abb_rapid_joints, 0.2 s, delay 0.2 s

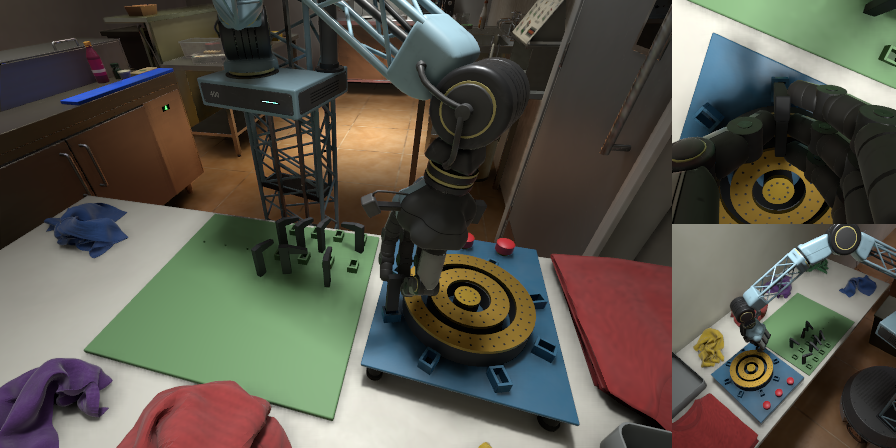R joints -39 61 36 70 -41 69 -131, 517 660 150, 4 -17 -98, -85 -53 6, 5, tips 0 -17 176, 30 11 178, 0 11 178, -30 11 178. Torso joints 574. Camera 889 744 533, -70 -39 -60, -47 88 -3
MoveAbsJ [-38.8,61.1,36.1,70.2,-41.1,69.0,-131.5], vmax, fine, tool0;
g_MoveTo 5.0;
Set_thumb [0.0,-17.3,175.6];
Set_index [30.3,11.4,178.2];
Set_middle [0.0,10.9,177.7];
Set_ring [-30.3,11.0,178.3];
Set_torso [573.8];

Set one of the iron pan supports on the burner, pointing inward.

MoveAbsJ [-38.5,61.8,36.1,70.2,-40.8,68.3,-131.3], vmax, fine, tool0;
g_MoveTo 0.0;
Set_thumb [0.0,-2.8,169.3];
Set_index [30.3,2.9,174.5];
Set_middle [0.0,4.4,175.1];
Set_ring [-30.3,2.4,174.5];
